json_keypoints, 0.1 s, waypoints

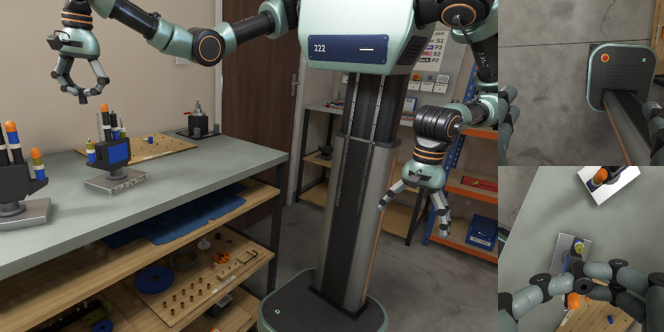R 673 -354 1109, 6 -8 -100, 63 -77 10, 8, tips 0 -14 129, 12 11 131, -12 11 131. L 151 262 861, 0 0 -100, 0 -100 0, 126, tips 0 75 145, 12 -74 147, -12 -74 147. Base. Camera 893 443 1226, -65 -67 -36, -72 69 4
{"right": {"points": [665.3, -344.5, 1228.7, 663.8, -343.0, 1107.9, 681.3, -364.2, 1110.6], "thumb": [0.0, -13.9, 129.2], "index": [11.5, 10.6, 130.5], "middle": [-11.5, 11.1, 130.8]}, "left": {"points": [151.4, 261.9, 981.5, 151.0, 188.9, 861.4, 151.1, 335.0, 861.5], "thumb": [0.0, 75.1, 145.4], "index": [11.5, -74.1, 146.5], "middle": [-11.5, -74.1, 146.5]}, "base": [0.0, 0.0, 0.000]}

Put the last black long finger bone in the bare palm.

{"right": {"points": [665.0, -344.8, 1228.8, 666.2, -345.8, 1108.4, 679.0, -361.0, 1110.3], "thumb": [0.0, -7.4, 125.6], "index": [11.5, 5.7, 128.0], "middle": [-11.5, 3.1, 125.8]}, "left": {"points": [151.4, 261.6, 981.7, 151.1, 188.3, 861.8, 151.2, 334.4, 861.5]}, "base": [-1.3, 0.0, -0.003]}
